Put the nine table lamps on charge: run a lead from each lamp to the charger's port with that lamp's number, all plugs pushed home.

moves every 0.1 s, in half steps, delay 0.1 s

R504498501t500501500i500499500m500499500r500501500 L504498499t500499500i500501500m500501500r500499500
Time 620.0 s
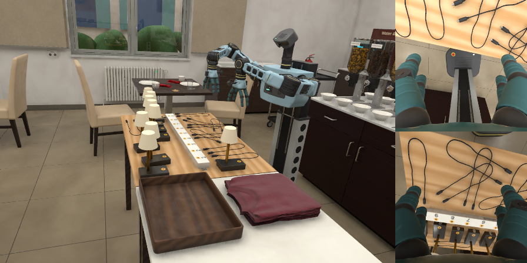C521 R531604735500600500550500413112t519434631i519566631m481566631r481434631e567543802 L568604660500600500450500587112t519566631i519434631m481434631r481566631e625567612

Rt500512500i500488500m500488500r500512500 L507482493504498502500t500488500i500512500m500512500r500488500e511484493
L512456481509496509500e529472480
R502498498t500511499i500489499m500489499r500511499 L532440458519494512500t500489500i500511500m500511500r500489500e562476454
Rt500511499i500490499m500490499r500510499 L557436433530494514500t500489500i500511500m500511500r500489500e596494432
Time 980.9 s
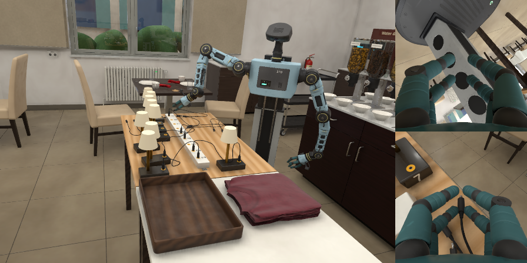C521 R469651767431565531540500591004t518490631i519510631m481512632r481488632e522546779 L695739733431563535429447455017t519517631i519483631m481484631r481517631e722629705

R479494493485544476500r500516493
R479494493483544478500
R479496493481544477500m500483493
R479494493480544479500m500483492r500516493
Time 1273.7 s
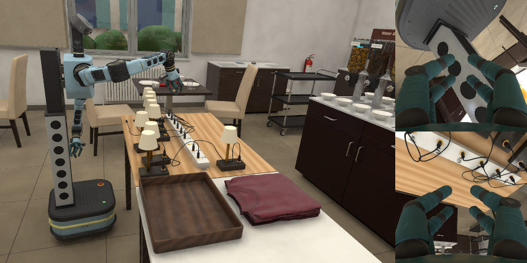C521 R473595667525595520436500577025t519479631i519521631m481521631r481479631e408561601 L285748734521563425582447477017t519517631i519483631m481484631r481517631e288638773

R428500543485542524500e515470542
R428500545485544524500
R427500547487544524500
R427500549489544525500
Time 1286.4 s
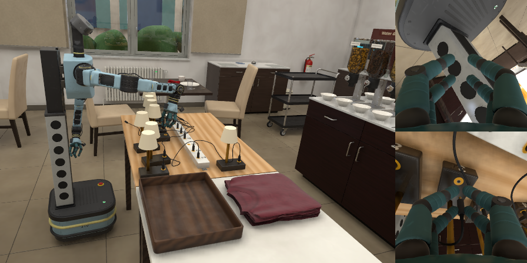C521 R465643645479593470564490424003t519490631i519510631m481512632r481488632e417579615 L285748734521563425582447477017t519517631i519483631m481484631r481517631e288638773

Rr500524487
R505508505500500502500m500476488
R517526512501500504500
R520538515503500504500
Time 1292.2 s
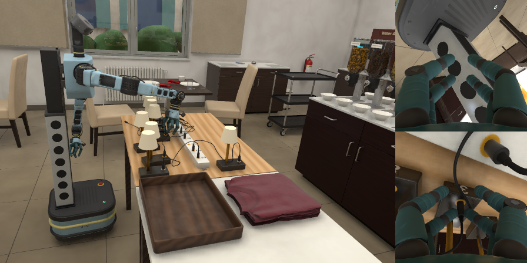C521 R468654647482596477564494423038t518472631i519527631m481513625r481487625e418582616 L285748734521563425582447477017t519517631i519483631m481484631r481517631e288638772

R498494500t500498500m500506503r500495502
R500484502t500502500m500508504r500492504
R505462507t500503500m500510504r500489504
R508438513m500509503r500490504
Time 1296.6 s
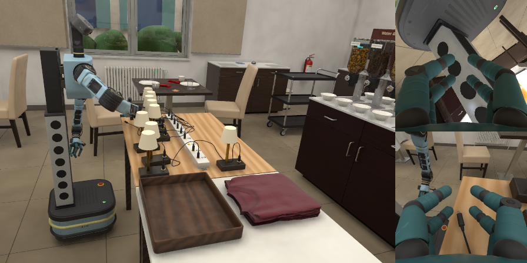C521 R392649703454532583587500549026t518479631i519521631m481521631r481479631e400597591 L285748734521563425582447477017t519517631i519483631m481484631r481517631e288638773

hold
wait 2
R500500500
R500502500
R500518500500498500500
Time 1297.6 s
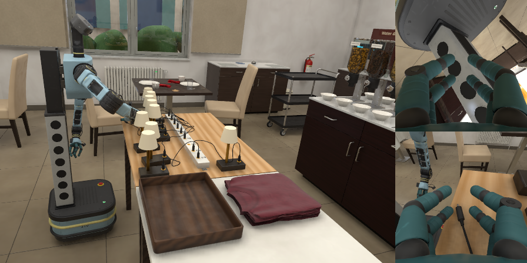C521 R392655703453532582587500550026t518479631i519521631m481521631r481479631e399601594 L285748734521563425582447477017t519517631i519483631m481484631r481517631e288638773

R498526500e493522505
R498516500
hold
hold
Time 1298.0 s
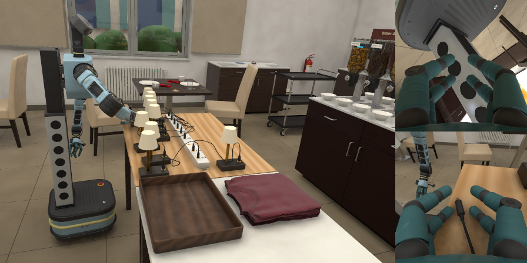C521 R392659703453532582587500550026t518479631i519521631m481521631r481479631e399604594 L285748734521563425582447477017t519517631i519483631m481484631r481517631e288638773

Rt500505500i500496500m500495500r500504500
hold
Rt500505500i500496500r500505500
Rt500505500i500496500m500494500r500505500
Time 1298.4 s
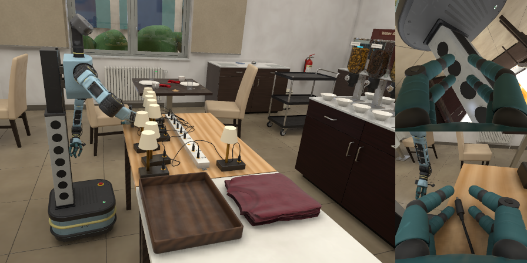C521 R392659703453532582587500550017t518484631i519518631m481519632r481482631e399604594 L285748734521563425582447477017t519517631i519483631m481484631r481517631e288638773

Rt500505500i500496500m500494499r500505500
Rt500505500i500496500m500493499r500505500
Rt500506500i500496500m500493499r500505500
Rt500505500i500496500m500493499r500505500
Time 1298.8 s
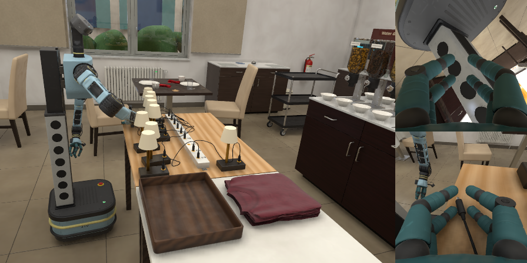C521 R392659703453532582587500550007t518490631i519513631m481516632r481487631e399604594 L285748734521563425582447477017t519517631i519483631m481484631r481517631e288638773

Rt500506500i500496500m500493499r500505500
Ri500496500m500498499r500501499
R498502500t500496500i500499500m500495499r500502499
R498492500m500494499r500503499
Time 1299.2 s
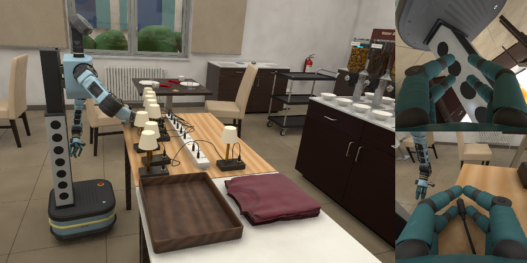C521 R392659703453532582587500550000t518494631i519510631m481515632r481488631e399604594 L285748734521563425582447477017t519517631i519483631m481484631r481517631e288638773

R498478498m500493499
R498458498m500493498r500504499
R498444500m500493498
R498454500m500493498r500506498
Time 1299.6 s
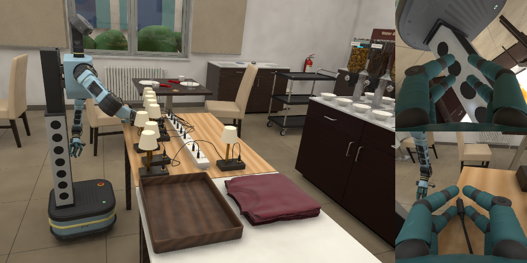C521 R392654703453533582587500550004t518490631i519510631m481512632r481487632e398602593 L285748734521563425582447477017t519517631i519483631m481484631r481517631e288638773

hold
Rm500493498r500507498
R500496500m500492497r500508497
hold
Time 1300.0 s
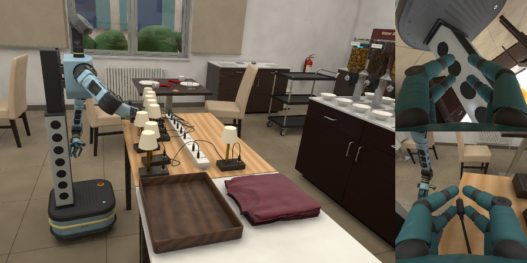C521 R392651703453533582587500550004t518490631i519510631m481512632r481487632e398600592 L285748734521563425582447477017t519517631i519483631m481484631r481517631e288638773

Rr500509497
Rm500492496r500510496
R498496500498500498500
R498482498491500495500m500491496r500511496
R497464496483502490500r500511496
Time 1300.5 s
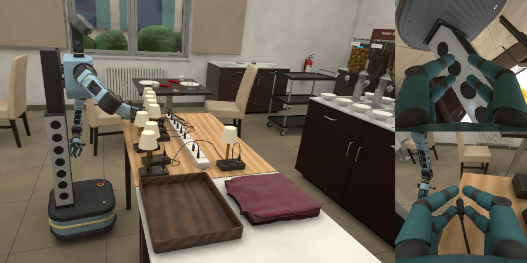C521 R392651703453533582587500550004t518490631i519510631m481512632r481487632e399599592 L285748734521563425582447477017t519517631i519483631m481484631r481517631e288638773

R497442494472504484500r500512496
R497424492464506479500m500490496
R504406488459506476500r500512495
R510394485457506474500m500489496r500513495
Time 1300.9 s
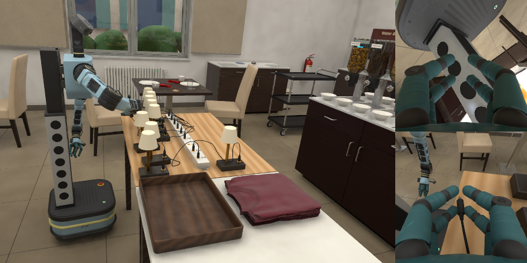C521 R392642702458549576588500548004t518490631i519510631m481512631r481488632e399590589 L285748734521563425582447477017t519517631i519483631m481484631r481517631e288638773

R521384477455504474500
R530376468453502474500r500514494e515436506
R542374455453500476500m500488495
R552374444453500476500r500514494
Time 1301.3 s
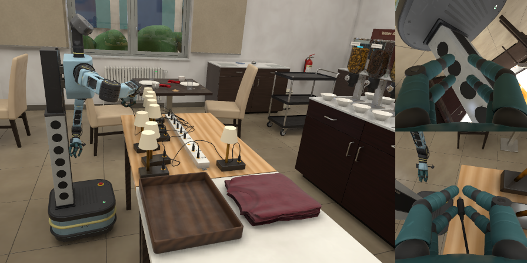C521 R396624698468571562588499547004t518490631i519510631m481512632r481488632e401580589 L285748734521563425582447477017t519517631i519483631m481484631r481517631e288638773

R562384429453500476500m500487495
R569394416453502476500r500515494
R577412407454502478500r500515493
R586426400458500480500m500486494
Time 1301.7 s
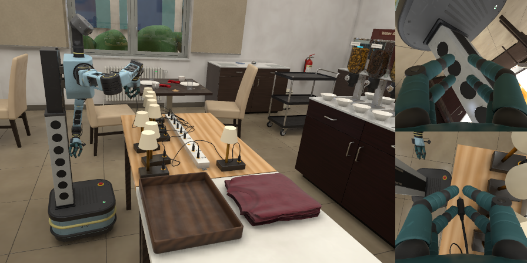C521 R404609688477586545589499546004t518490631i519510631m481512632r481488632e402574590 L285748734521563425582447477017t519517631i519483631m481484631r481517631e288638773

R594444399462496483500
R605458403468492484500r500516493
R618472416474488486500m500485494e510486513
R629486436479486489500e523488527
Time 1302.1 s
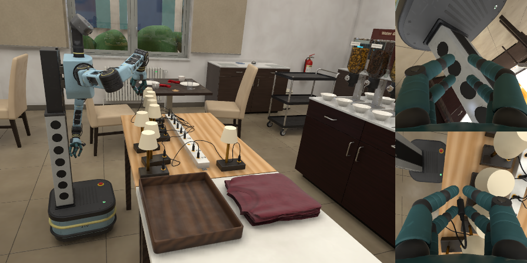C521 R419599672487596526588499547004t518490631i519510631m481512632r481488632e401571590 L285748734521563425582447477017t519517631i519483631m481484631r481517631e288638773

R637502467485482492500m500484493r500516492e538488547
R640516492487478492500r500517492e548494563
R630532505487468492500e548494569
R615544503487460488500m500483493e542500564
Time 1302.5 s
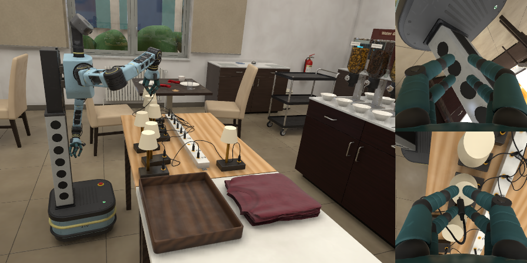C521 R443598665490598516583500555004t518490631i519510631m481512632r481488632e408569598 L285748734521563425582447477017t519517631i519483631m481484631r481517631e288638772

R594550492486454484500
R575552480486452482500m500482492r500518491
R563550468486450482500
R556550459488450482500
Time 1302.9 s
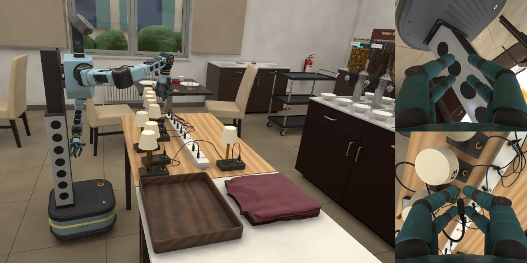C521 R457605664494600507570499571004t518490631i519510631m481512632r481488632e412570604 L286748734521563425582447477017t519517631i519483631m481484631r481517631e288638773

R557548451490448481500
R558546441492448481500m500481492r500519491
R562546427494448481500m500481491
R565544416494448481500
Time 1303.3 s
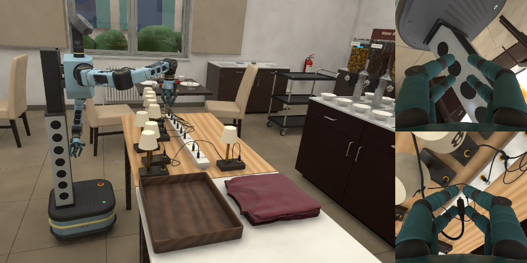C521 R467612656503600501549498587004t518490631i519510631m481512632r481489632e412572603 L285748734521563425582447477017t519517631i519483631m481484631r481517631e288638773

R569542406497448479500m500480491
R572542398499450480500r500520490
R573542390501450476500m500480490e475510462
R571548386501452474500m500479490
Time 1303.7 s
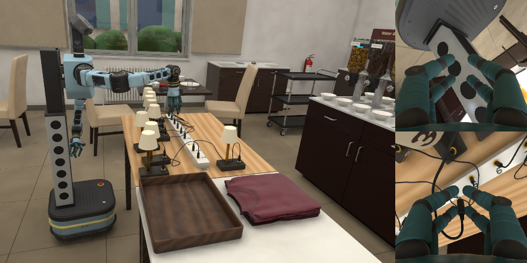C521 R480620640514599502520495598004t518490631i519510631m481512632r481489632e408575597 L285748734521563425582447477017t519517631i519483631m481484631r481517631e288638773

R570558384504456472500
R565570387505464474500
R555580400505474478500r500521489
R545586417506484483500m500478489
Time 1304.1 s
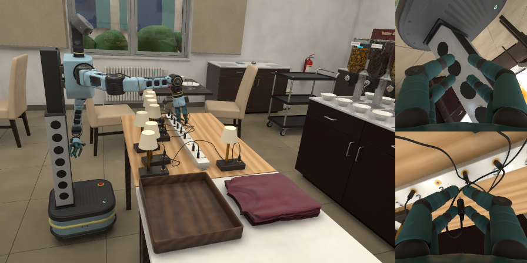C521 R491629623526596509496492600004t518490631i519510631m481512632r481489632e405578593 L285748734521563425582447477017t519517631i519483631m481484631r481517631e288638773

R533580436506494487500
R522568452
R512546471m500477489r500522489
hold
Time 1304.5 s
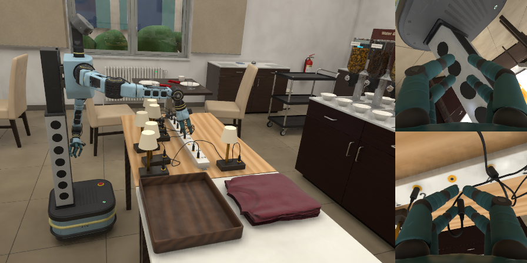C521 R497640613531594513492489599004t518490631i519510631m481512632r481489632e405582593 L286748734521563425582447477017t519517631i519483631m481484631r481517631e288638773

Rm500477488
Rr500522488
Rm500476488
Rr500523488
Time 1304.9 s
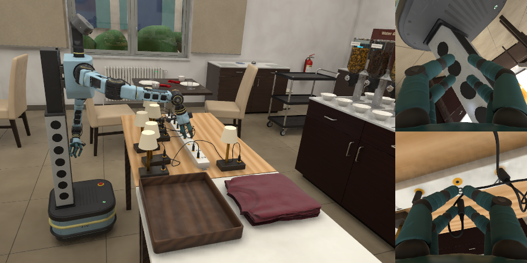C521 R497643612532594513492489599004t518490631i519510631m481511632r481489632e405582593 L285748734521563425582447477017t519517631i519483631m481484631r481517631e288638773

hold
hold
Rm500475487
R498496502r500524487
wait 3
Rm500474487r500525487
R490510501498500500500m500474486
R478528499494500497500r500525486
R472540496
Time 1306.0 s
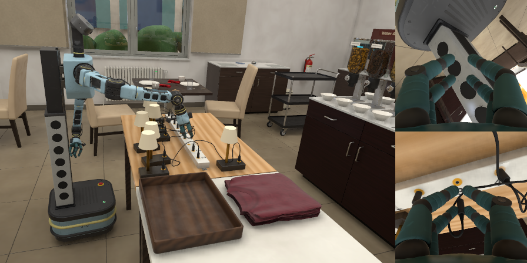C521 R497644612532594512492490599004t518490631i519510631m481511632r481489632e404582592 L285748734521563425582447477017t519517631i519483631m481484631r481517631e288638773

R478536497494500499500
R488526498m500473486r500526486
R494518499
R498512500500500500500m500473485r500526485
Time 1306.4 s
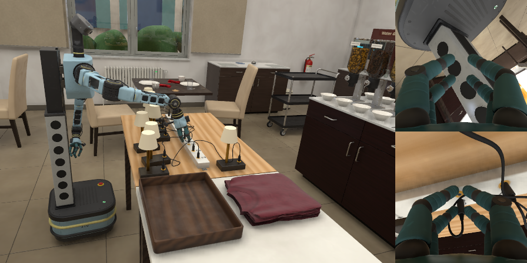C521 R494649612533594509492493599004t518490631i519510631m481511632r481489632e402583591 L285748734521563425582447477017t519517631i519483631m481484631r481517631e288638773

R498510500
Rr500527485
hold
Rm500472485
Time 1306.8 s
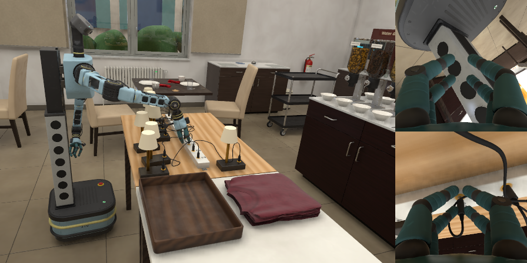C521 R494651612533594510492493599004t518490631i519510631m481511632r481489631e403584591 L285748734521563425582447477017t519517631i519483631m481484631r481517631e288638773

Rm500472484
R498502500r500528484
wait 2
R498502502499500506500
R498502502498498512500m500471483
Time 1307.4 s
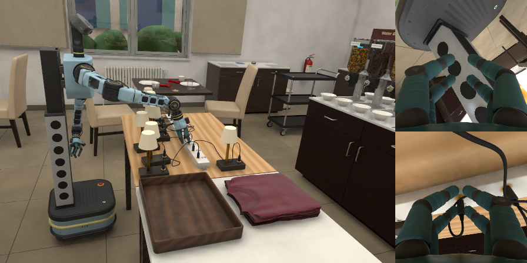C521 R494651611533594510492493599004t518490631i519510631m481511632r481489631e403584591 L285748734521563425582447477017t519517631i519483631m481484631r481517631e288638773

R498504502
R500508502r500529483
R500510500499500504500
R500512502
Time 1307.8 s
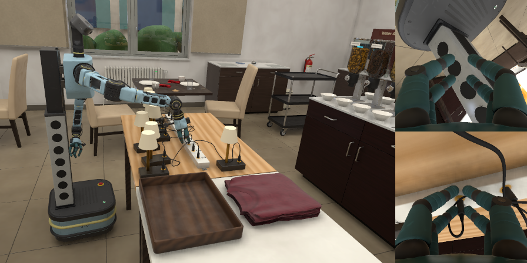C521 R494651612529595510491493599004t518490631i519510631m481511631r481489631e404584593 L285748734521563425582447477017t519517631i519483631m481484631r481517631e288638773

R500514502
R500514502m500470483
R500514500r500530482
Rm500470482
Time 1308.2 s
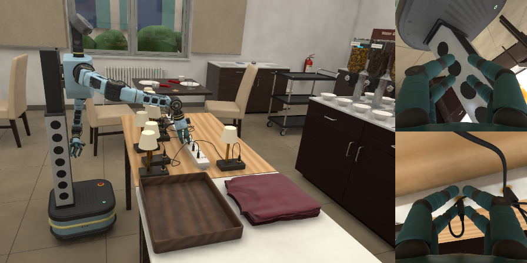C521 R494651612529595509492493599004t518490631i519510631m481511631r481489631e405585594 L285748734521563425581447477017t519517631i519483631m481484631r481517631e288638773

hold
hold
R498514500r500530482
Rm500469482
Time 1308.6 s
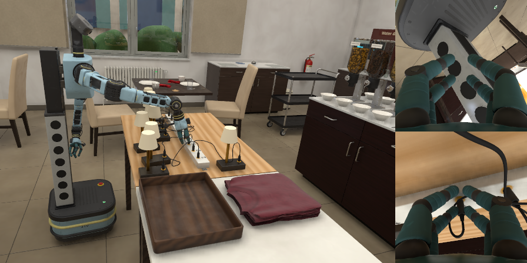C521 R494652612529595509492493599004t518490631i519510631m481511631r481489631e405585594 L285748734521563425581447477017t519517631i519483631m481484631r481517631e288638773

R498516500r500531482
R498518500m500469481
R500520500
hold
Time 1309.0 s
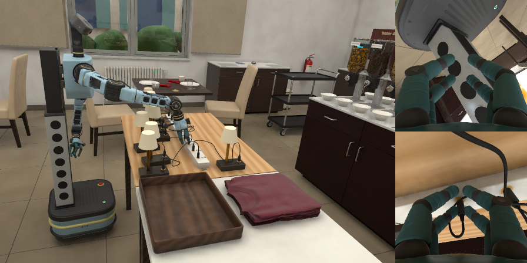C521 R494652612529595509492493599004t518490631i519510631m481511631r481489631e405585593 L285748734521563425581447477017t519517631i519483631m481484631r481517631e288638773

R500516500
R498514500r500531481
Rm500468481r500532481
hold
R498508500
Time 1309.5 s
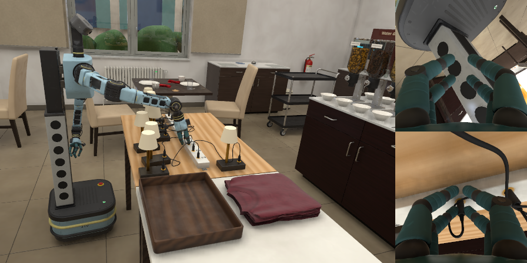C521 R494653612529595510491493599004t518490631i519510631m481511631r481489631e405585594 L285748734521563425581447477017t519517631i519483631m481484631r481517631e288638773

R498502500m500468480
R498496500
R496494499
R496494499r500533480
hold
